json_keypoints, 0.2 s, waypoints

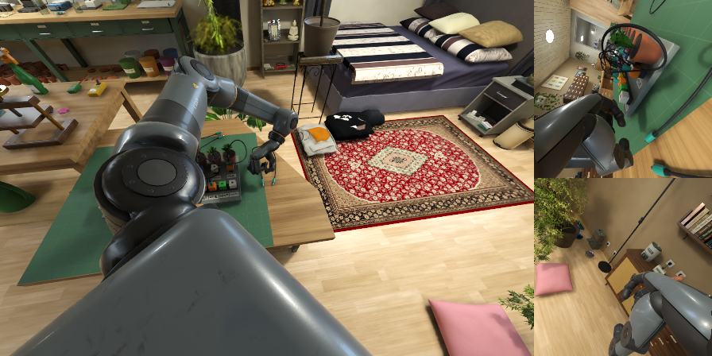R 391 -339 298, -1 0 -100, -20 -98 0, 28, tips 17 16 108, 27 77 109, 6 44 75, -13 40 67. L 393 346 63, -36 -43 -83, 88 -44 -15, 9, tips 18 -28 108, 26 -64 109, 6 -44 75, -13 -41 67. Base. Head 43 54. Camera 103 49 620, 42 40 -81, 68 -73 0
{"right": {"points": [391.9, -338.8, 418.0, 395.6, -315.3, 298.0, 386.0, -362.0, 298.1], "thumb": [17.4, 16.3, 107.9], "index": [26.7, 76.8, 108.7], "middle": [5.6, 44.0, 74.8], "ring": [-13.1, 40.1, 66.7]}, "left": {"points": [435.6, 397.5, 161.9, 405.7, 339.1, 60.4, 380.0, 352.0, 64.7], "thumb": [17.5, -28.3, 108.0], "index": [25.6, -64.4, 108.8], "middle": [5.6, -43.6, 75.0], "ring": [-13.1, -40.5, 67.0]}, "base": [0.0, 0.0, 0.000], "head": [0.752, 0.951]}

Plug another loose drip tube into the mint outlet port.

{"right": {"points": [392.2, -338.4, 418.1, 395.8, -314.8, 298.0, 386.2, -361.7, 298.1], "thumb": [17.5, 16.3, 108.2], "index": [26.4, 76.8, 108.4], "middle": [5.6, 43.9, 74.6], "ring": [-13.4, 39.6, 66.8]}, "left": {"points": [434.4, 397.7, 134.0, 405.2, 339.0, 32.4, 379.3, 351.8, 36.7], "thumb": [17.6, -28.3, 108.0], "index": [25.4, -64.2, 108.9], "middle": [5.6, -43.6, 75.1], "ring": [-13.1, -40.5, 67.1]}, "base": [0.1, 0.0, 0.000]}
